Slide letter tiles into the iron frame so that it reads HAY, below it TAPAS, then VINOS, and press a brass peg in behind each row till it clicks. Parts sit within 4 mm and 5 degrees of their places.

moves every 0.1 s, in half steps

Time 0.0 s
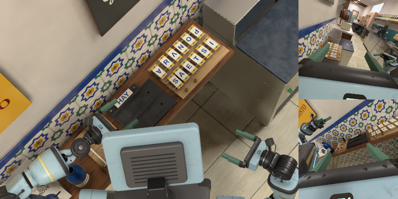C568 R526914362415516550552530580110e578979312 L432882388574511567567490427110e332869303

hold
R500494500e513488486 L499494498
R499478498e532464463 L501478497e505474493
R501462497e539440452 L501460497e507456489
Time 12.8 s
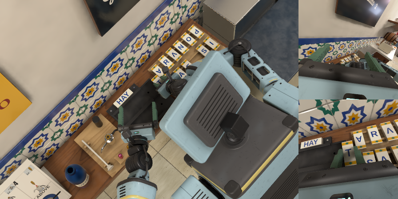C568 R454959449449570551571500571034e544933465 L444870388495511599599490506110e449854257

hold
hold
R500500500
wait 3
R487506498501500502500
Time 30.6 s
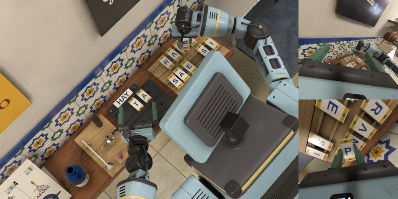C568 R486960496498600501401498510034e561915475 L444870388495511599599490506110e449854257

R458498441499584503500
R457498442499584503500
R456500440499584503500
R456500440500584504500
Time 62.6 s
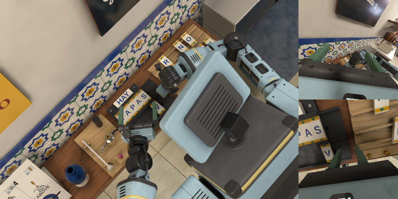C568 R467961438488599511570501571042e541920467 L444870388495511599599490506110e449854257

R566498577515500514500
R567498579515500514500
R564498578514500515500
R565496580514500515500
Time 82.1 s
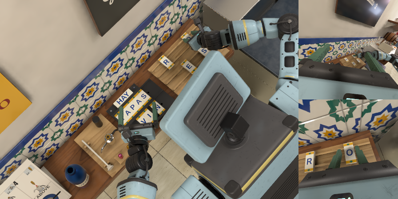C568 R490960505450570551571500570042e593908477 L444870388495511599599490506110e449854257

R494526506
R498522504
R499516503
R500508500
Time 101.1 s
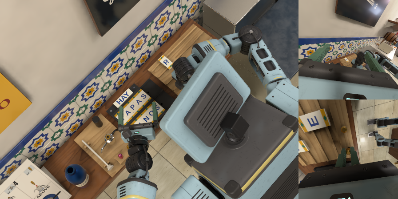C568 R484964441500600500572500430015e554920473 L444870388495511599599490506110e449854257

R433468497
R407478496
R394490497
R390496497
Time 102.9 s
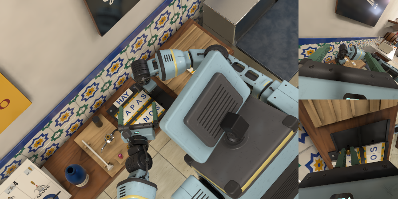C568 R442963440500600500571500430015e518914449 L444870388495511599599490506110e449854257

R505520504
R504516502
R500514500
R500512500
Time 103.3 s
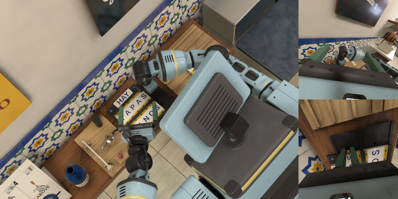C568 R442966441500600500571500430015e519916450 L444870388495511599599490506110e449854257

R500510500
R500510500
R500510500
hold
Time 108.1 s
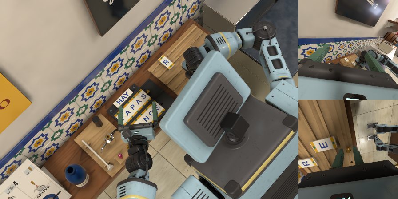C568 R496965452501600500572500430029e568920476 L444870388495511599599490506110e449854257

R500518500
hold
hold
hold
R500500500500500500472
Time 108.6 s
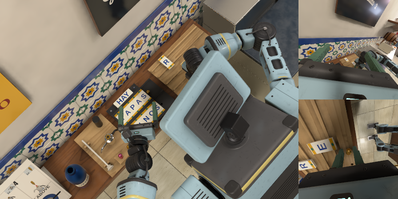C568 R496967452500600500572500430029e568921476 L444870388495511599599490506110e449854257

hold
hold
hold
hold
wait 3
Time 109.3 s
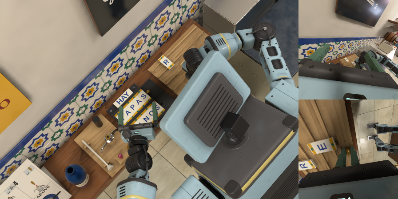C568 R496967452500600500572500430015e568921476 L444870388495511599599490506110e449854257

R500488500
R496474498
R479464484
R458464471
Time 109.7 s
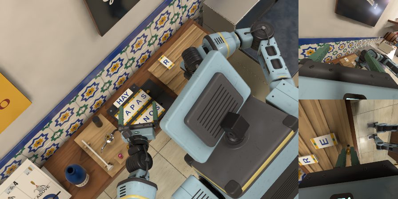C568 R493962450500600500572500430015e566919476 L444870388495511599599490506110e449854257

R437476456
R425490447
R418498444
R418500444501500502500
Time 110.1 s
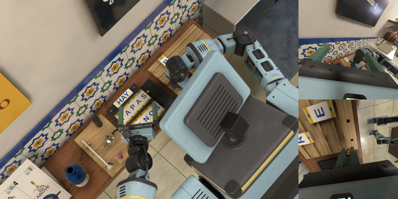C568 R477960439501600500572499430015e548918471 L444870388495511599599490506110e449854257

R418498444
R419498445
R426500448
R438504457501502502500
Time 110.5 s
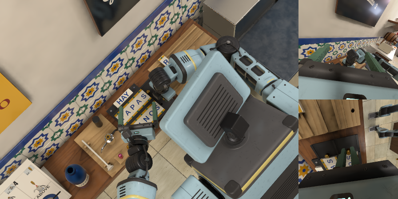C568 R460960427501600500572499430015e530917460 L444870388495511599599490506110e449854257

R464510475
R488516491
R497514499
hold
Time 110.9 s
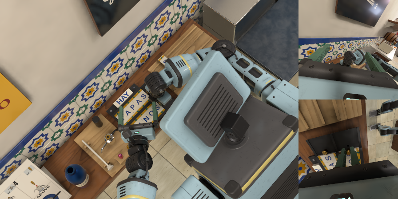C568 R457962425500600500571500430015e526918457 L444870388495511599599490506110e449854257

hold
hold
hold
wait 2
R504506502
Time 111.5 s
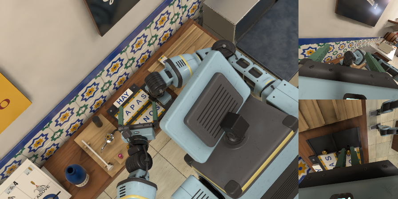C568 R457962425500600500571500430015e526918457 L444870388495511599599490506110e449854257

R506514506
R506516506
R504514502
R502512499
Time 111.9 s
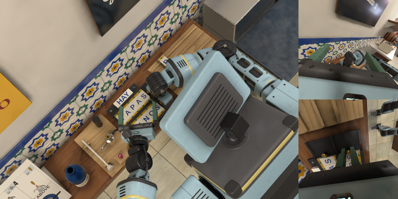C568 R458965426500600500571500430015e527920458 L444870388495511599599490506110e449854257

R499512498
R500510500
R500510500
R500510500
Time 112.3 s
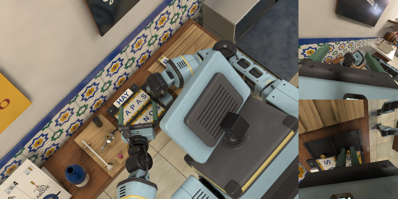C568 R458966426500600500571501430015e527921457 L444870388495511599599490506110e449854257

hold
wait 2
R500510500
R500514500
R500518500
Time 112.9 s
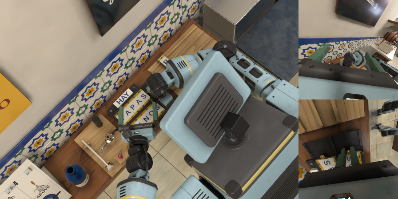C568 R458967426500600500571501430015e527921457 L444870388495511599599490506110e449854257

R500520500
R500518500
hold
hold
R502506499
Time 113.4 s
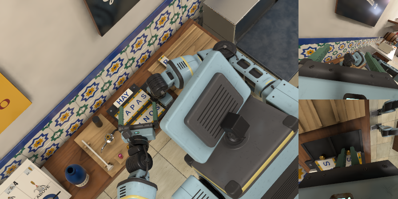C568 R458968426500600500571501430015e527921457 L444870388495511599599490506110e449854257

R502502499
R502500499
R500498500
hold
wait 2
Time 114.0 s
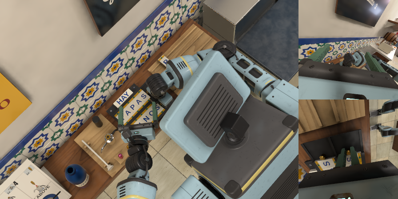C568 R458968426500600500571500430015e527921457 L444870388495511599599490506110e449854257

R502498499500500500514
hold
hold
hold
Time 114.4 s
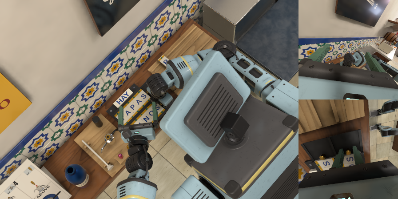C568 R458968426500600500571500430029e527921457 L444870388495511599599490506110e449854257

R498494501
R498482501
R503464498500498504540e505476509
R510450497503498512540
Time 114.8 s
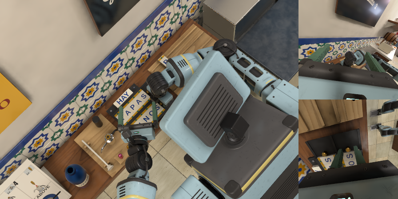C568 R458962426497600501572502430041e528919458 L444870388495511599599490506110e449854257

R517444497505500520540
R523448496506500526531
R524452493507500531500e535532521
R522454494507500531500e524580502
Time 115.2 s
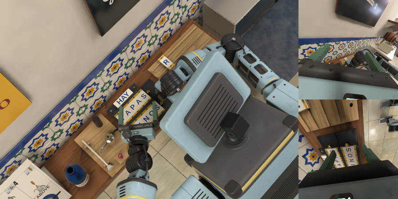C568 R463951425477597506569521431080e535918463 L444870388495511599599490506110e449854257

R522456494507500531500e517588490
R523452496507500531500e514572487
R523452496507502531500e512554488
R523456496507502528500e511540491
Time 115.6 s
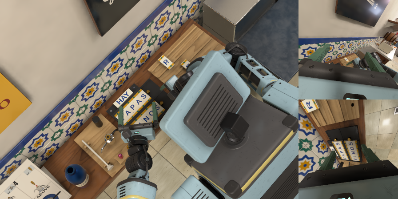C568 R468940424455589511562540432080e538934462 L444870388495511599599490506110e449854257

R520460495508500525500e509526492
R514474496506500518500e507516496
R506486499502500508500e502508499
R502494499500500504500
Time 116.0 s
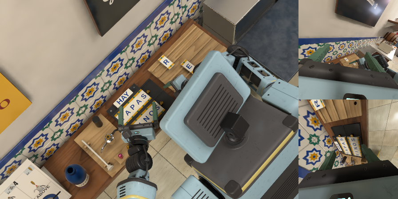C568 R471935423446583514557549434080e540938461 L444870388495511599599490506110e449854257

hold
hold
hold
hold
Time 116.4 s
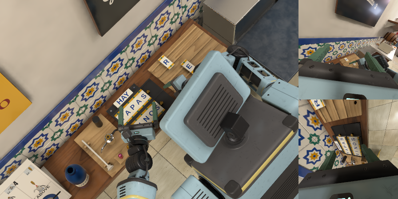C568 R471935423445582514556549434080e540938461 L444870388495511599599490506110e449854257

hold
hold
hold
hold
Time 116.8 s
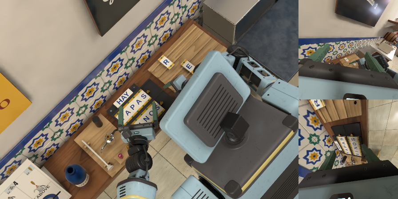C568 R471935423445582514556549434080e540938461 L444870388495511599599490506110e449854257

done
